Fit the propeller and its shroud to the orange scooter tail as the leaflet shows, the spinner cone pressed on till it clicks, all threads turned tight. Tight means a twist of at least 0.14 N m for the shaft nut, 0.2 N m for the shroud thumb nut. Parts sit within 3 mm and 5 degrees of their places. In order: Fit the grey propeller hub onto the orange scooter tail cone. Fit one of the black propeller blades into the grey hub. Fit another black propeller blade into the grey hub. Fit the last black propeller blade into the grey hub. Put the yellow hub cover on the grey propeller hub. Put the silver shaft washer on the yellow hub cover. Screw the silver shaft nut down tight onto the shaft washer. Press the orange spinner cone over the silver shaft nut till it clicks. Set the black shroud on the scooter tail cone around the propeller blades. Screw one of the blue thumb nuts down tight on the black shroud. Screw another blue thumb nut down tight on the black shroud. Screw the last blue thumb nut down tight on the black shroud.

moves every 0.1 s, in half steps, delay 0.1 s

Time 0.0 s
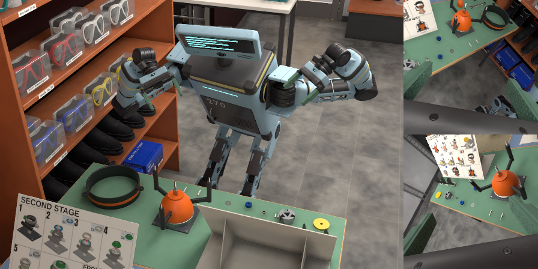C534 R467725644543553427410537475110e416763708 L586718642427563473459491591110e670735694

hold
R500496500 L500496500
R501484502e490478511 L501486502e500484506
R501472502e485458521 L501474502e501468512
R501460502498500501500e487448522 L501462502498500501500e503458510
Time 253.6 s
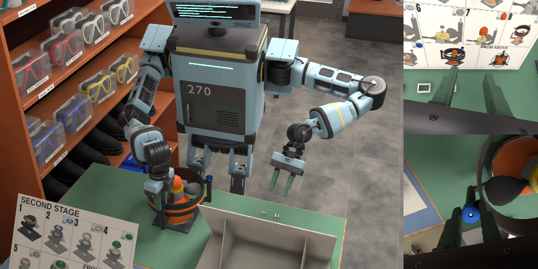C534 R465773555500600500557500582025e438732625 L564766559465575444415499553038e650704623

R500500500500524500500
hold
hold
R500500500500494500510
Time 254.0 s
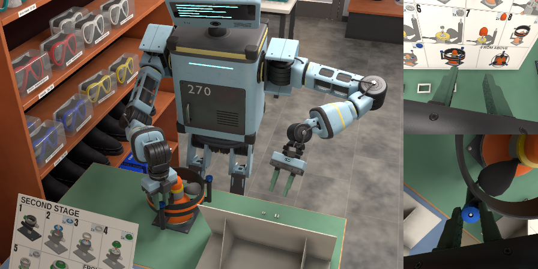C534 R465773555500600500578500562025e439733625 L564766559465575444415499553038e650704623

R500500500500484500508
R500500500500448500500
R500500500500408500500
R500500500500390500500
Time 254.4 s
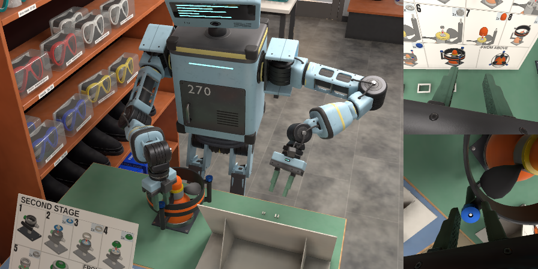C534 R465773555500600500565500576033e438732625 L564766559465575444415499553038e650704623

R500500500500388500500
R500498498500388500500
R500500500500386500500e492490499
R500500500498386500500
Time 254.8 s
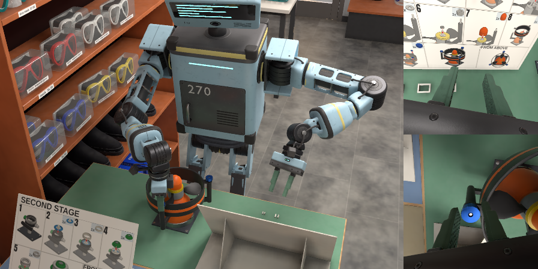C534 R465773555500600500486500599033e435728624 L564766559465575444415499553038e650704623

R500500500498388500500
R500498500500388500500
R500498500500388500500
R500500500500388500500
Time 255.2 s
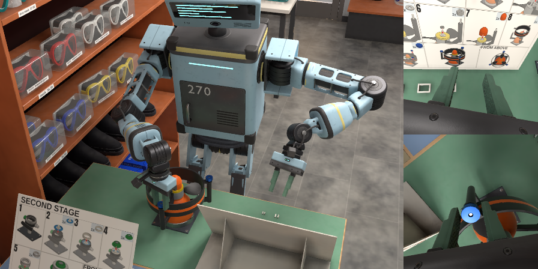C534 R465773555500600500415500553033e433726624 L564766559465575444415499553038e650704623

R500500500498386500500
R500500500498386500500
R500500500500388500500
R500498500500388500500
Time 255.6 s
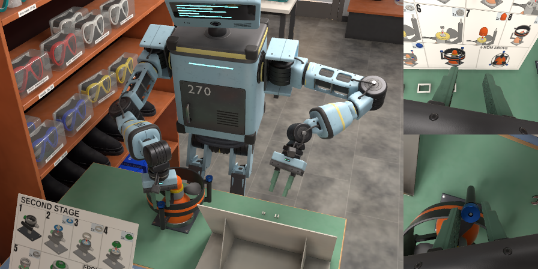C534 R465773555500600500405500470033e431723624 L564766559465575444415499553038e650704623

R500500500500386500500e498494500
R500498500500386500500
R500500500500388500500
R498500498498388500500
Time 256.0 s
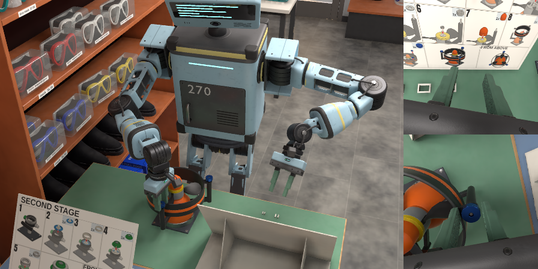C534 R465773555500600501461501408033e430720623 L564766559465575444415499553038e650704623

R498500500498388500500
R500498500500388500500
R500498500500388502500
R502500500500386500500
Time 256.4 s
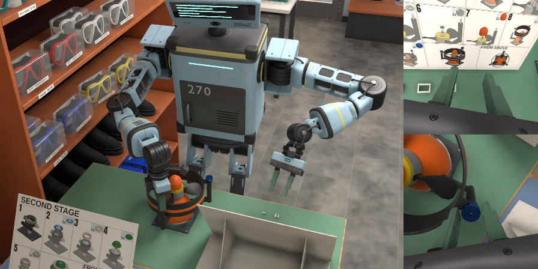C534 R465773555500600500544500410033e429718623 L564766559465575444415499553038e650704623

R500500500500386500500
R500500500498388500500
R500500500500396500467
R500500500500438500500
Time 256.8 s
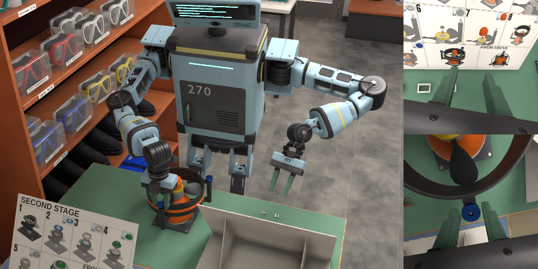C534 R465773555500600500597500475033e429716623 L564766559465575444415499553038e650704623

R502500500500492500500
R500500500500550500500e502510502
R500500500500592500500
R500500500500610500500
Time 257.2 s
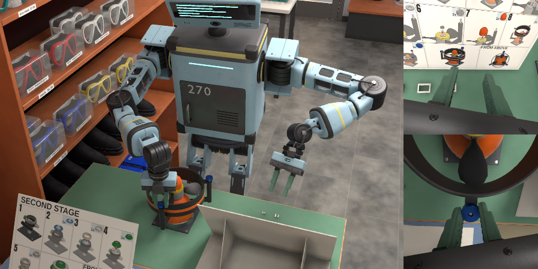C534 R465773555500600500599500486024e429716623 L564766559465575444415499553038e650704623

R500500500500612500500
R500500500502612500500
R500500500502614498500
R500500500500614500500
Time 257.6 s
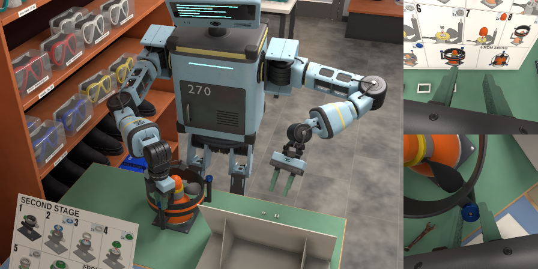C534 R465773555500600500555500416024e430717623 L564766559465575444415499553038e650704623

R500500500500612500500e503514504
R500500500500612500500
R500500500500614500500
R500500500500614500500
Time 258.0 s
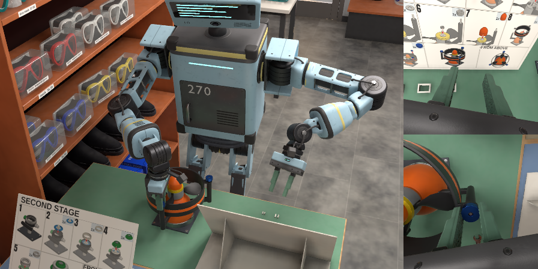C534 R465773555500600500472500404024e430720623 L564766559465575444415499553038e650704623

R500498500500612498500
R500498500500612498500
R500498500500612500500e508516503
R500498500502612500500
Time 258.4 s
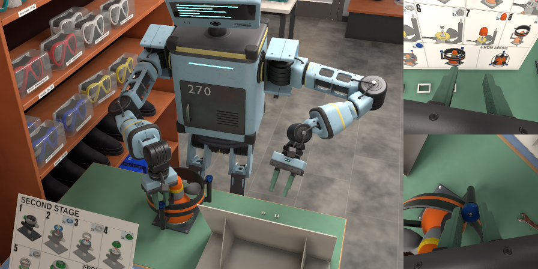C534 R465773555500600500409500459024e431722624 L564766559465575444415499553038e650704623

R500498500502614498500
R500498500500614500500
R500500500500608500500
R500500500500480500500
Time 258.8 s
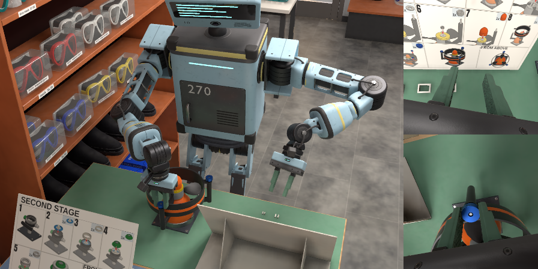C534 R465773555500600500409500541024e433725624 L564766559465575444415499553038e650703623

L500500500
hold
hold
hold
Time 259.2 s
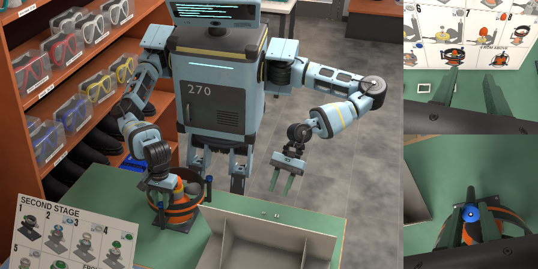C534 R465773555500600500406500534024e432724624 L564766559465575444415499553038e650703622

R500500500500510500500
R500500500500520500500
R500500500500516500500
hold
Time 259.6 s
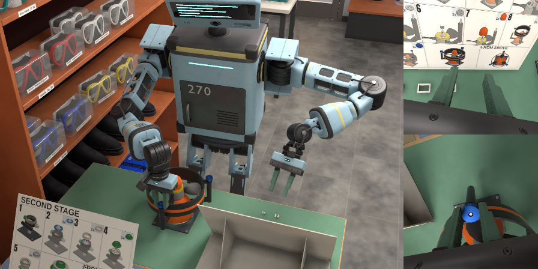C534 R465773555500600500408500540024e433724624 L564766559465575444415499553038e650704622

hold
R500500500500504500514
hold
hold
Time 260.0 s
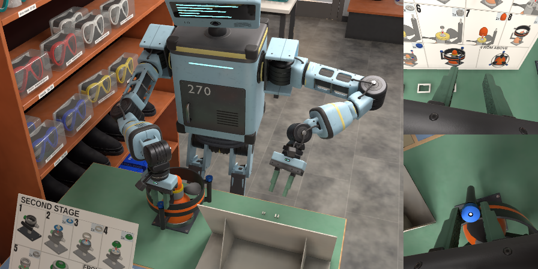C534 R465773555500600500409500542037e433725624 L564766559465575444415499553038e650703622

hold
R500490500
R500472500
R498450500
R496436501498500498500
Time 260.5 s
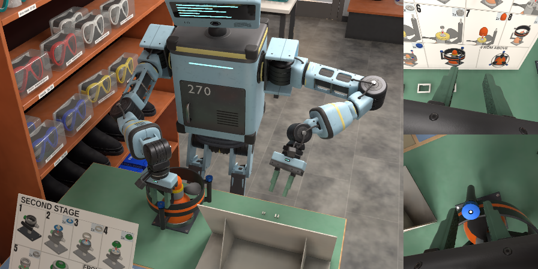C534 R465770554500600500410500543038e432723624 L564766559465575444415499553038e650704623

R481432497490500497500
R456436492478500499500
R432444487464500499500e422506537
R413452484453500496500e407520555
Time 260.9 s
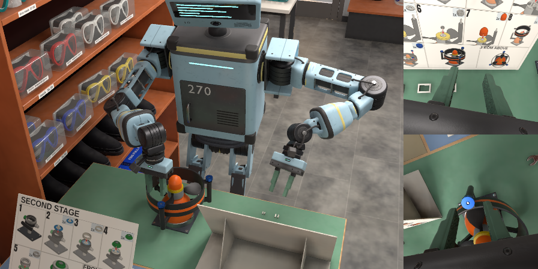C534 R461756554501600491410504543038e425719625 L564766559464575444415499553038e650703623

R407460483451500497500
R409462484451500497500
R425466486457498498500
R446476491469500498500
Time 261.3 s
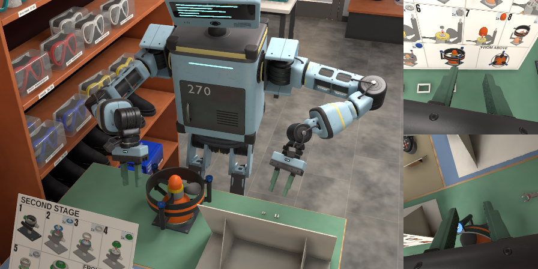C534 R441746550503590456410522538038e405723638 L563766559464575444415499553038e650703623

R471486494484500500500
R490494497494500501500
R498498498
hold
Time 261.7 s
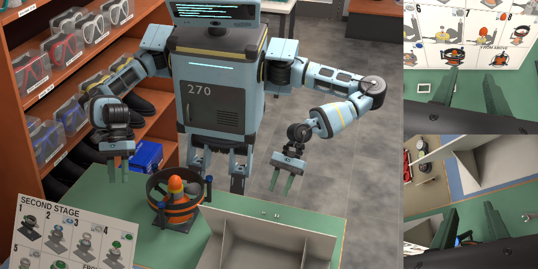C534 R433743548504582443410527534038e399724644 L564766559465575444415499553038e650703623

hold
hold
hold
hold
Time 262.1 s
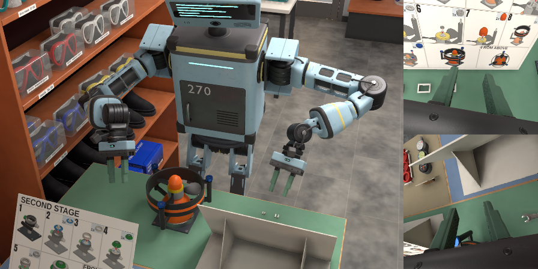C534 R433743548503582443410527534038e399724644 L564766559465575444415499553038e650703623

hold
hold
hold
hold
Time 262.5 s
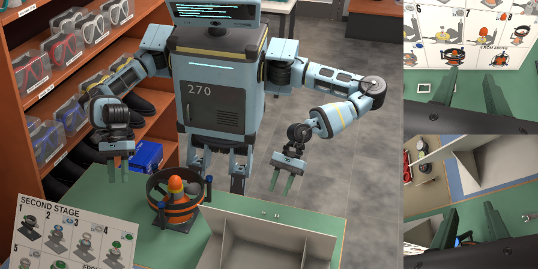C534 R433743548503582443410527534038e399724644 L564766559465575444415499553038e650703623

done
